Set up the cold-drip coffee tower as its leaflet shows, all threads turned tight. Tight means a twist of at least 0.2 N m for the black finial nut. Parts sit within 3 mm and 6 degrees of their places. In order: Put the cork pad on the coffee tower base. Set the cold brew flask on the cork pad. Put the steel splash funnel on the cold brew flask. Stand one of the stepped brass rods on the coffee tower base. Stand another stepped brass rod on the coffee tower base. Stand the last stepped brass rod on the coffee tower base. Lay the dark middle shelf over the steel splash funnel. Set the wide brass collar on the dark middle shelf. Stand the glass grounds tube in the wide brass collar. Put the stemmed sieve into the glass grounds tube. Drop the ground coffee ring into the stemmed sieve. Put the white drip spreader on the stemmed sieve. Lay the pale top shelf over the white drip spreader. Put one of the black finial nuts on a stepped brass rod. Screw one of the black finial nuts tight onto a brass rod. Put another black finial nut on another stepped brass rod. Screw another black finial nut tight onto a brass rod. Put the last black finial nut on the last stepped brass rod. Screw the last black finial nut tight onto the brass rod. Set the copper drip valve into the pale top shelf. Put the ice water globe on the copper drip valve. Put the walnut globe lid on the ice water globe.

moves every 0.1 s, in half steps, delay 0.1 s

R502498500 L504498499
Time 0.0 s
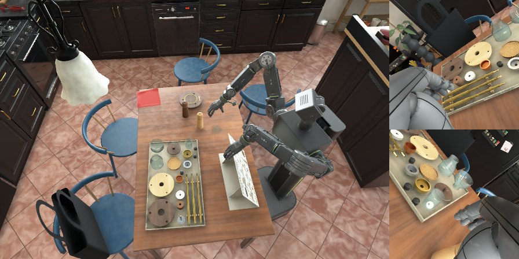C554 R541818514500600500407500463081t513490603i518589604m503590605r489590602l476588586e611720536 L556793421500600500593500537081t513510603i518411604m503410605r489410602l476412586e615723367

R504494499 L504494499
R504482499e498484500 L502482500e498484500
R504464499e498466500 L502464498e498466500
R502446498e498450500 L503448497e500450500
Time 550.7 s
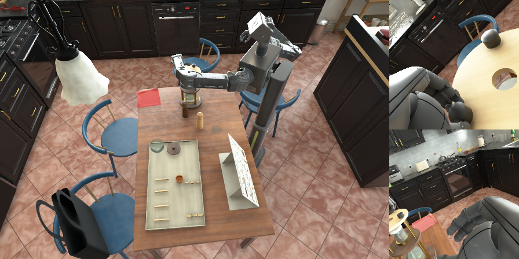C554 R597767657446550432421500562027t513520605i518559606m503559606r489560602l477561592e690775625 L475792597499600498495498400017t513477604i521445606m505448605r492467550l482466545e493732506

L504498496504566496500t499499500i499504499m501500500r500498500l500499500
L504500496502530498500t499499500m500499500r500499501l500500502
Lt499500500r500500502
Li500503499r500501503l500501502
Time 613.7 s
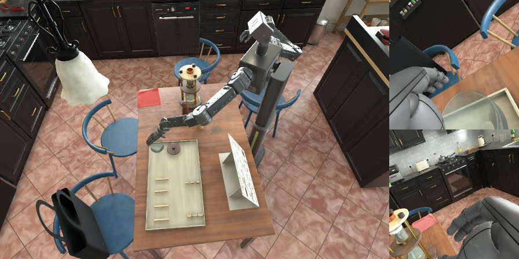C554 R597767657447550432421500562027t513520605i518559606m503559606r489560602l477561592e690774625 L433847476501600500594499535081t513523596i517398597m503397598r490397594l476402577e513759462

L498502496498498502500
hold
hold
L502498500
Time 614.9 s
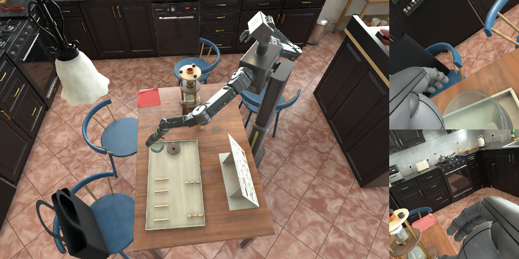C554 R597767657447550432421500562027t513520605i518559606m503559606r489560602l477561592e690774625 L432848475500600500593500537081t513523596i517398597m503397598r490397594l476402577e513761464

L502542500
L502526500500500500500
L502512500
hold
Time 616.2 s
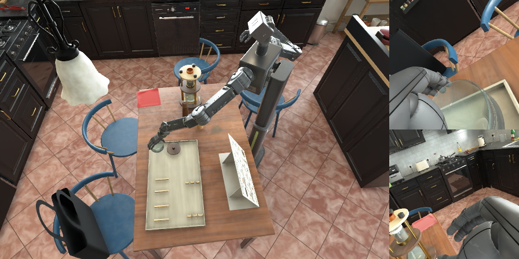C554 R597767657447550432421500562027t513520605i518559606m503559606r489560602l477561592e690774625 L433856475500600500593500537081t513518599i517406602m503406603r490404599l477414587e512767468

Lt500493503i500509503r500508503l499497499
Lt500482505i500514504m500504500
Lt500473506i500517504m500506500
hold
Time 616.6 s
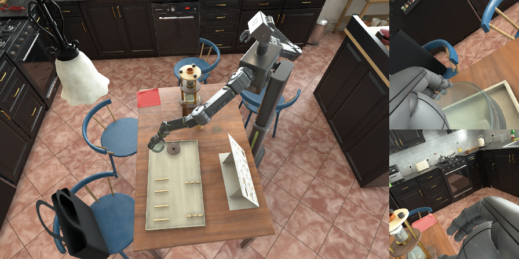C554 R597767657447550432421500562027t513520605i518559606m503559606r489560602l477561592e690774625 L432856475500600500593500537081t513517600i518407603m503408604r490411602l477416588e512766468

Li499517505m500507501r500504501
Li499518505
Lt498477504
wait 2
L502480498
L502456502500504500500
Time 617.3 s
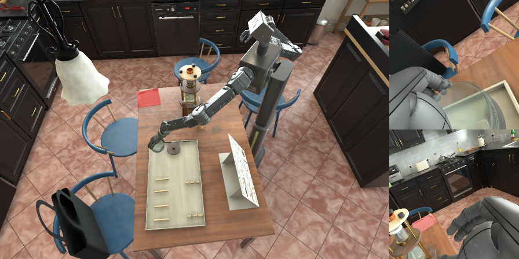C554 R597767657447550432421500562027t513520605i518559606m503559606r489560602l477561592e690774625 L433856475500600500593500537081t514516601i518407602m503408604r489412602l477415588e512766468

L500424514500514500500
L502408534500528500500
L502406566502536500500
L501414592502540500500t497478504r501505501
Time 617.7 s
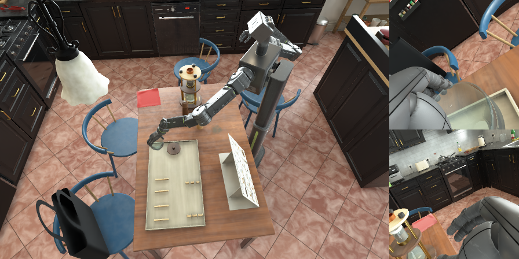C554 R597767657447550432421500562027t513520605i518559606m503559606r489560602l477561592e690774625 L432846477500600500595500530081t514515601i518407603m503408604r489411602l477415588e513759462

L499422612502542500500
L499426618500544500500
L499428620500544500500e484482512
L499428620500542500500
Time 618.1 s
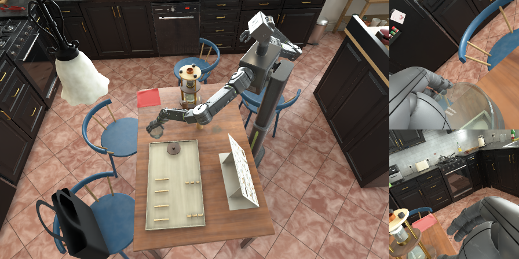C554 R597767657447550432421500562027t513520605i518559606m503559606r489560602l477561592e690774625 L432832495500600500600500506081t513516601i518408603m503408604r489412602l477415588e513754461

L501426622502542500500
L501426622502542500500
L503426620502542500500
L507428618500542500500t497479504m501507501r501505501
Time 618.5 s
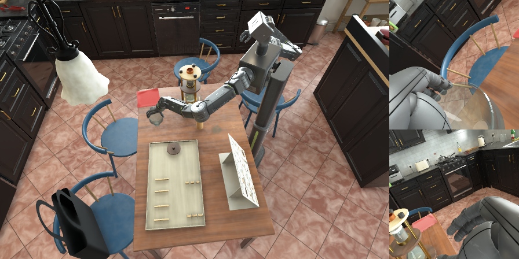C554 R597767657447550432421500562027t513520605i518559606m503559606r489560602l477561592e690774625 L432820516500600500598500481081t513516601i518408603m503408604r489412602l477415588e510753464

L515426616502544500500
L523426614502544500500
L531424610502544500500
L539424608500544502500
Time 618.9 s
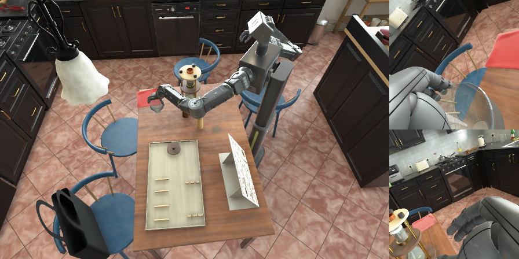C554 R597767657447550432421500562027t513520605i518559606m503559606r489560602l477561592e690774625 L434808536500600500590500456081t512516601i518408603m504408604r490412602l477415588e505752471

L549422606500546502500e478482534
L559424602500546500500
L567424594502544500500
L575426590502544500500
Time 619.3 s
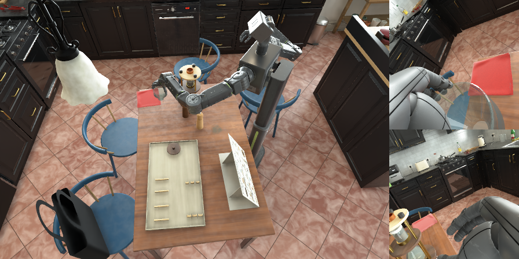C554 R597767657447550432421500562027t513520605i518559606m503559606r489560602l477561592e690774625 L442795555499600500575500434081t512516601i518408603m504408604r490412602l477415588e502750477

L583426583502544500500t499480504r501506501
L589428579500544498500
L592428575500542498500
L594428571500542500500
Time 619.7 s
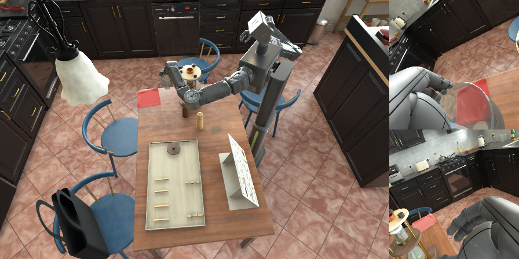C554 R597767657447550432421500562027t513520605i518559606m503559606r489560602l477561592e690774625 L456782570500600500555501416081t513516601i518408603m504408604r490412602l477415588e499748482

L596430571502542500500e482476544
L596430571502542500500
L596430571500540498500
L596430571500540498500e482464564
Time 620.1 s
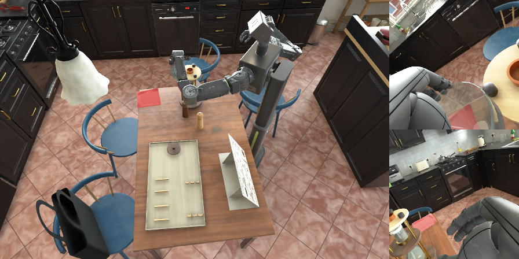C554 R597767657447550432421500562027t513520605i518559606m503559606r489560602l477561592e690774625 L472770583499600501532501405081t513516601i518408603m504408604r490412602l477415588e496744490

L594436569500542498500e484456564
L588446563502542500500e490456562
L568478548502538500500e494470546
L546512530502532500500t498481503i498517504r501507502e496494530
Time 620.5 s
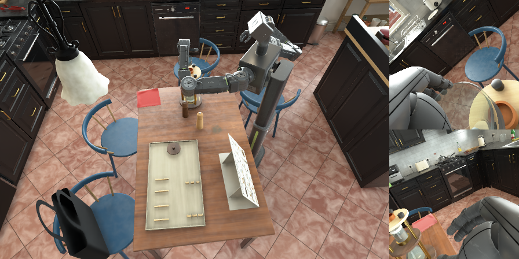C554 R597767657447550432421500562027t513520605i518559606m503559606r489560602l477561592e690774625 L488759595500600500507500400081t513516601i518408603m504408604r490412602l477415588e494737500

L522538512500522498500e498510512
L508544504
L502532498
hold
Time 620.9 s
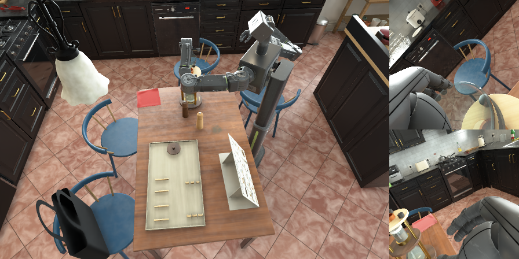C554 R597767657447550432421500562027t513520605i518559606m503559606r489560602l477561592e690773625 L494763599500600500491500400081t514515601i518407603m504408604r490412603l477415588e493737504

L502502496
hold
Lt496483503
hold
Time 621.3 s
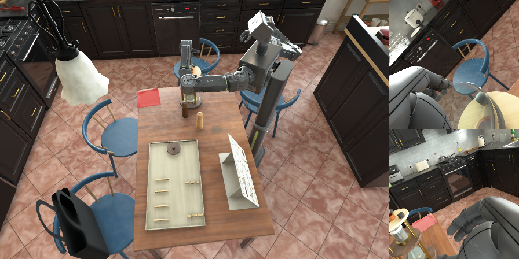C554 R597767657447550432421500562027t513520605i518559606m503559606r489560602l477561592e690773625 L494765599500600500491500400081t514515602i518407603m504408604r490412603l477415588e493738504

hold
hold
L500498496
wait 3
L502504498t495483503r502507502
L504510498500500498500
L504514498
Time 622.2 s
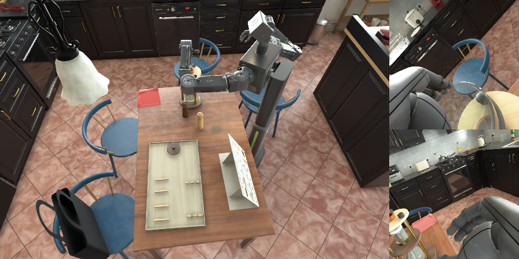C554 R597767657447550432421500562027t513520605i518559606m503559606r489560602l477561592e690773625 L494766599500600500491500400081t513516601i518408603m504408604r490412603l477415588e493739503

L504514498500500496500
L504512498
L504512498
L504514498
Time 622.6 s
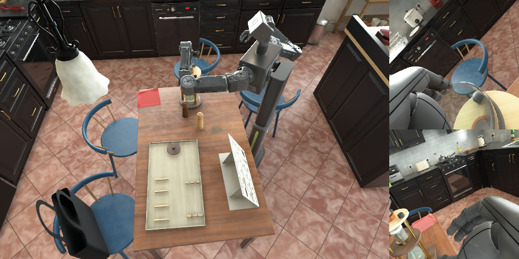C554 R597767657447550432421500562027t513520605i518559606m503559606r489560602l477561592e690773625 L495769599502600500492500400081t512516601i518408603m504408604r490412603l477415588e493740503

L502516498t497484503m500508501r501507501
L502518498
L502518498
hold
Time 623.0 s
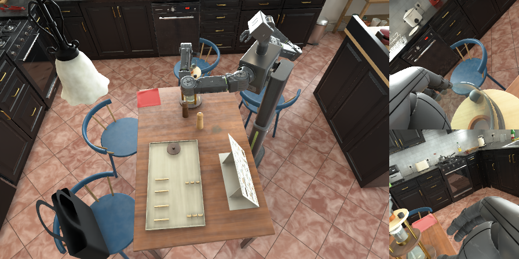C554 R597767657447550432421500562027t513520605i518559606m503559606r489560602l477561592e690773625 L495772599503600500492500400081t512516601i518408603m504408604r490412603l477415588e493741503

hold
hold
L500502498t499492502i499509503m500504500r501503501l500499500
Lt500501500i500499500m500501500r500501500
Lm500499500r500499500
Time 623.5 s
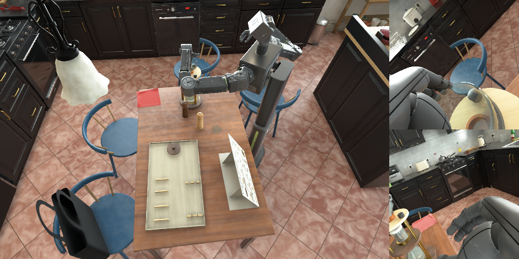C554 R597767657447550432421500562027t513520605i518559606m503559606r489560602l477561592e690773625 L495773599502600500492500400081t512516601i518408603m504408604r490412603l477415587e493742503

L502502496t500501499i500498499m500498499r500498499l500499499
Lt500501499i500498499m500498499r500497499l500498499
Lt500502498i500497498m500497498r500497498
Lt499506496i500492494m500493495r500492495l500492495
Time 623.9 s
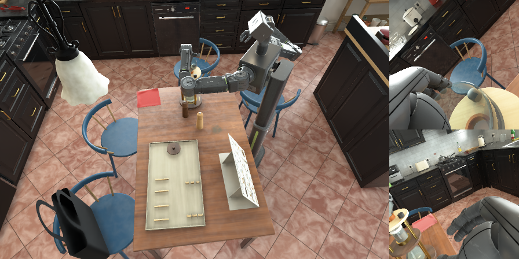C554 R597767657447550432421500562027t513520605i518559606m503559606r489560602l477561592e690773625 L495773599502600500491500400081t513519600i518406602m504406603r490410602l477414587e493742503

Lt499504497i500490492m500495496r500492495l501493495
Lt500501499i500491493m500497498
Lt501498501i500498498m500499500l500496497
Li500503501l499496497
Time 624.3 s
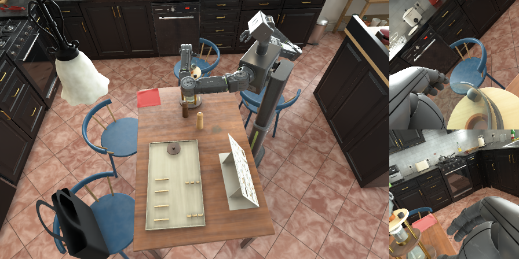C554 R597767657447550432421500562027t513520605i518559606m503559606r489560602l477561592e690773625 L495773599502600500491500400081t512523597i517398597m503401599r490401597l477406582e493742503

Lr500499500
hold
Li500501501
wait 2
L502474498t500494503i500504503m500506504r500507504l500505504
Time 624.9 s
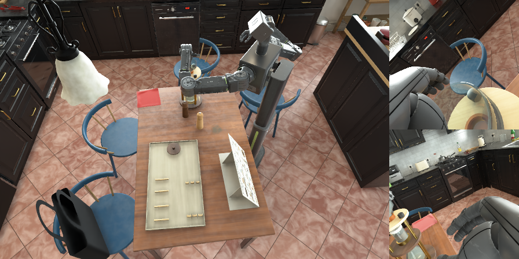C554 R597767657447550432421500562027t513520605i518559606m503559606r489560602l477561592e690773625 L495773599502600500492500400081t513521598i517401598m503400599r490400597l476403579e493742503

L500450496500496500500t500489506i500510506m500512506r500513506l500510508
L500428490500486500500t500489505i500513506m500513505r500513505l500510507
L498422480500472500500i500515505m500513503r500512502l500509506
L492436460498462500500t500491502i500512502m500511501r500511500l501508505e504462468
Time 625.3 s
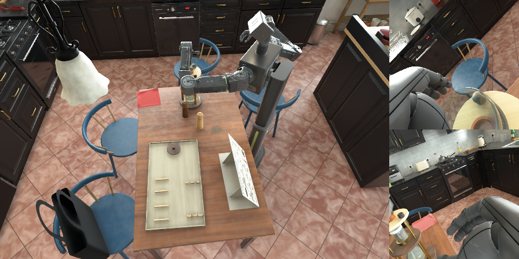C554 R597767657447550432421500562027t513520605i518559606m503559606r489560602l477561592e690773625 L495767599503600500494500400081t513513602i517409603m504410605r490410602l476411585e493739503

L486464438498456500500t500491501i500509500m500512500r500512500e510468444
L479502412500454500500t500493501i500511500m500512500r500513500l501506503
L475534394500454500500i500512500m500512500r500513500l500508503
L473552384500456500500t500494500i500513500m500512500r500511500l500508502
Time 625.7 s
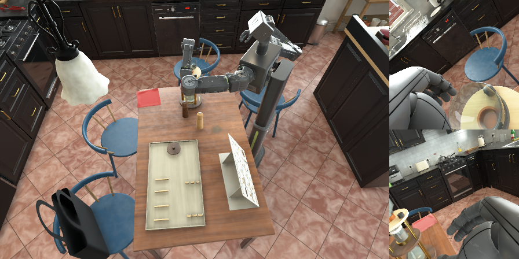C554 R598767657446550432421500562027t513520605i518559606m503559606r489560602l477561592e690774625 L493760590502600500519500402066t513502604i517423605m504424605r490425602l477419589e495734494

L471562382498456500500t500489500i500505500m500505500r500505500l500510501
L471566382498456500500t500488500i500505500m500505500r500503500l500506500
L473566382498456500500t500488500l500505500
L473566382498456500500t500496500i500505499m500504499l500504500
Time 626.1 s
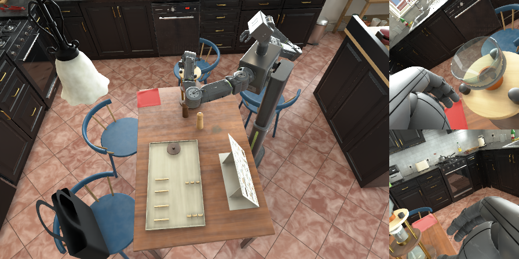C554 R597767657447550432421500562027t513520605i518559606m503559606r489560602l477561592e690774625 L487770570502600501545500411046t513493604i517434605m504434605r490434602l477431592e501738475

L473566382498456500500i500501500m500501500l500503500
L473566382498456500500t500499500i500501500
L473566382498456500500t500489499i500504500m500502500
L473566382498456500500t500498500i500499500m500499500
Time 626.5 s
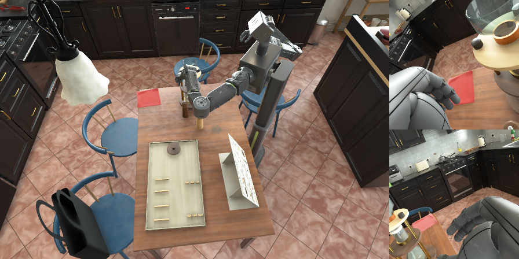C554 R597767657447550432421500562027t513520605i518559606m503559606r489560602l477561592e690774625 L482781550502600501567500426039t513488605i517437605m504437605r490435602l477434592e513740458

L473566382498456500500t500499500m500499500
L473566384498456500500
L473566384498456500500
L471566384498456500500
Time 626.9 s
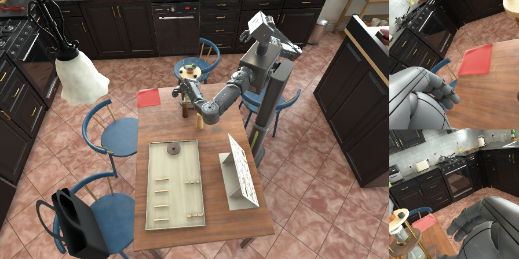C554 R597767657447550432421500562027t513520605i518559606m503559606r489560602l477561592e690774625 L476793530502600501584499446036t513485604i517437605m504436605r490435602l477434592e525738448

L471566382498456500500
L471566382498456502500e536494478
L473566382500456502500
L473566384500456502500
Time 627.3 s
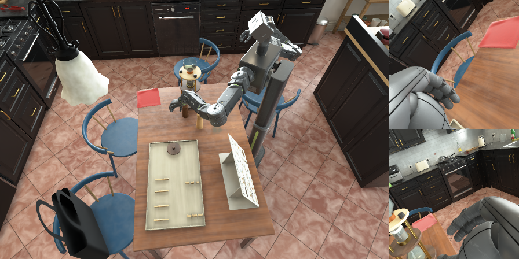C554 R597767657447550432421500562027t513520605i518559606m503559606r489560602l477561592e690774625 L471805509502600501595499470036t513485604i517436605m504436605r490435602l477434592e532735443

L473568386498456500500
L473576394498454500500
L475584404498454500500
L480598422498452502500
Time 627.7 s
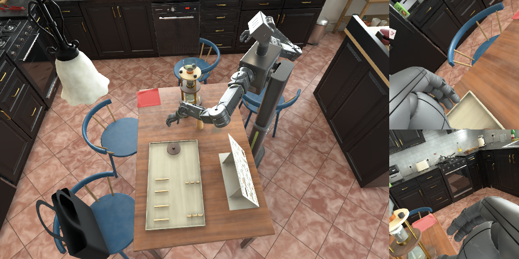C554 R597767657447550432421500562027t513520605i518559606m503559606r489560602l477561592e690774625 L466817490501600501600499497036t513485604i517436605m504436605r490435602l477434592e534735442

L486608438498452502500
L492620460498454502500
L496626478498454500500
L498624492498458500500e426562564
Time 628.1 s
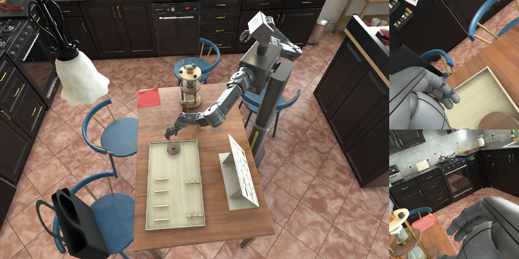C554 R597767657447550432421500562027t513520605i518559606m503559606r489560602l477561592e690774625 L462836477501600501597499525036t513485604i517436605m504436605r490435602l477434592e527741446

L498616500498462500500e430562570
L500594504498470502500e444556564
L500570504498476502500e462548550
L502540504
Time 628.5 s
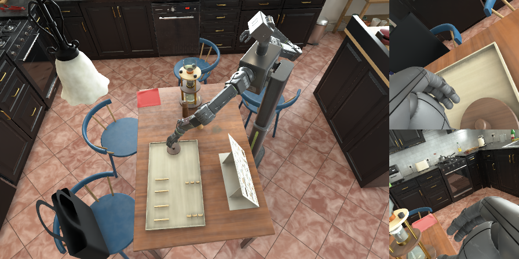C554 R597767657447550432421500562027t513520605i518559606m503559606r489560602l477561592e690774625 L462856476501600501588499547036t513485604i517436605m504436605r490435602l477434592e515751457

hold
L502504502
hold
hold
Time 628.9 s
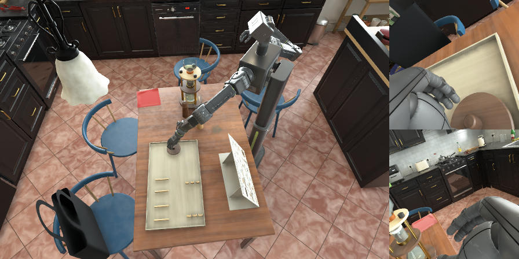C554 R597767657447550432421500562027t513520605i518559606m503559606r489560602l477561592e690774625 L462861476500600500585500552036t513485604i517436605m504436605r490435602l477434592e513755461

hold
hold
L502498502
hold
L502498502500498500500
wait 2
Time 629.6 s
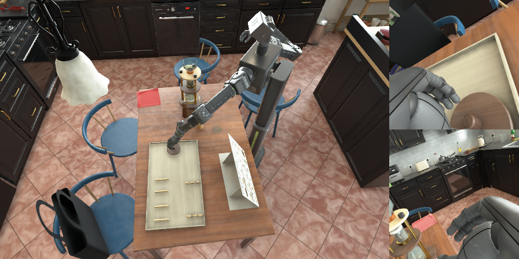C554 R597767657447550432421500562027t513520605i518559606m503559606r489560602l477561592e690774625 L462861477500600500585500552036t513485604i517436605m504436605r490435602l477434592e513755461

hold
L500520498
L500538496
L500546496
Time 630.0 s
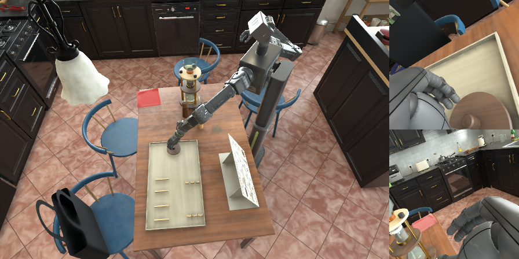C554 R597767657447550432421500562027t513520605i518559606m503559606r489560602l477561592e690774625 L462863477500600500585500553036t513485604i517436605m504436605r490435602l477434592e513755462

L502540498
L502524498
L502512500
hold
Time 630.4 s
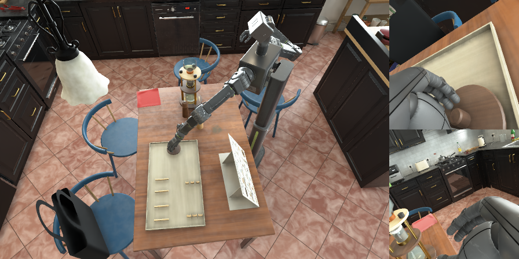C554 R597767657447550432421500562027t513520605i518559606m503559606r489560602l477561592e690774625 L462869476500600500585499553036t513485604i517436605m504436605r490435602l477434592e511760465

hold
hold
Lt500495500i500505500m500505500r500505500l500506500
hold
L502498500m500505500
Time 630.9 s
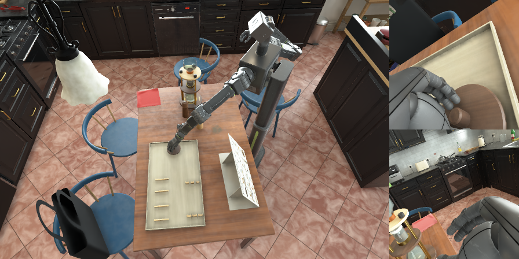C554 R597767657447550432421500562027t513520605i518559606m503559606r489560602l477561592e690774625 L462870476500600500585500553032t513483604i517438605m504438605r490438602l477437592e511761466

Lt500496500i500504500m500505500r500505500l500505500
Lt500496500i500504500m500505500l500505500
Lt500496500i500504500m500505500r500504500l500505500
Lt500496500i500504500m500505500r500504500l500505500
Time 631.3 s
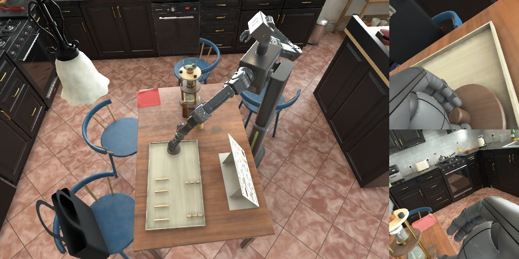C554 R597767657447550432421500562027t513520605i518559606m503559606r489560602l477561592e690774625 L462870476500600500585500553021t513478605i517444605m504445605r490443602l477443592e511761466

Lt500496500i500504500m500505500r500504500l500505500
Lt500496500i500504500m500505500r500504500l500505500
Lt499500500i500505500m500501500r500505500l500505500
Lt500496499i500501500m500502499r500506500
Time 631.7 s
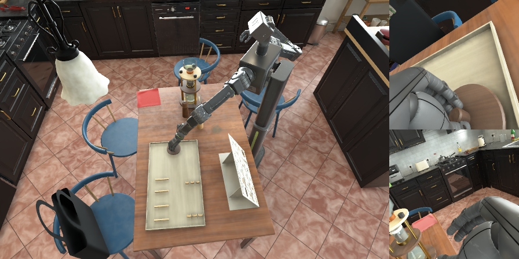C554 R597767657447550432421500562027t513520605i518559606m503559606r489560602l477561592e690774625 L462870476500600500585500553015t513476605i517447605m504448606r490448602l477449592e511761466

Lt501489496i500504498m500503498
Lt502482494i500506497m500505498
Lt501486496i500506498m500504498
Lt500488497m500505498
